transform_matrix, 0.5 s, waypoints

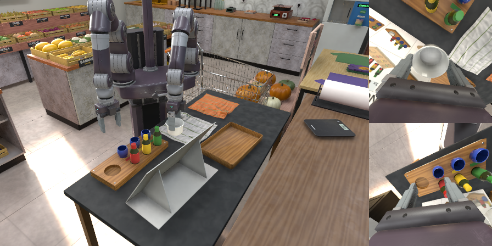R 287 -310 210, 1 0 -100, -33 94 0, 69. L 392 -35 223, 0 0 -100, -77 64 0, 85. Base. Camera 1280 -410 836, -76 36 -54, 42 91 2
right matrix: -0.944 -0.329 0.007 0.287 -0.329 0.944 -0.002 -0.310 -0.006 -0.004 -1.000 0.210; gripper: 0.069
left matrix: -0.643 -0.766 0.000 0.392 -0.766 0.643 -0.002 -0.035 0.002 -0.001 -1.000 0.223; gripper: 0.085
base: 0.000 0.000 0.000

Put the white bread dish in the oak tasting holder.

right matrix: -0.944 -0.329 0.008 0.287 -0.329 0.944 0.000 -0.312 -0.008 -0.002 -1.000 0.210
left matrix: -0.643 -0.766 0.000 0.392 -0.766 0.643 -0.001 -0.037 0.000 -0.001 -1.000 0.224; gripper: 0.075
base: 0.020 -0.133 -0.228
